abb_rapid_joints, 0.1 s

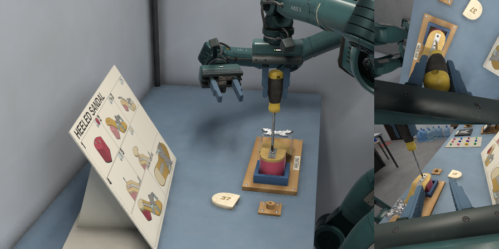R joints 60 6 -58 70 -60 72 -73, 431 151 170, -44 85 -27, 88 47 5, 46. L joints -18 116 39 132 120 -86 -28, 301 269 233, 0 1 -100, 99 14 0, 33. Torso joints 379. Base. Camera 160 1526 683, 25 -89 -39, -96 -26 -2
T_ROB_R: MoveAbsJ [60.3,6.2,-57.8,70.4,-60.4,71.7,-72.6], vmax, fine, tool0;
T_ROB_R: g_MoveTo 45.5;
T_ROB_L: MoveAbsJ [-18.4,116.3,39.3,132.3,120.4,-86.5,-27.6], vmax, fine, tool0;
T_ROB_L: g_MoveTo 33.5;
Set_torso [379.4];
Set_base [0.0,0.0,0.0];

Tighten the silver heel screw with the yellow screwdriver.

T_ROB_L: MoveAbsJ [-13.8,117.7,34.2,132.9,121.3,-84.1,1.6], vmax, fine, tool0;
T_ROB_L: g_MoveTo 0.0;
Set_base [-0.1,0.2,0.0];
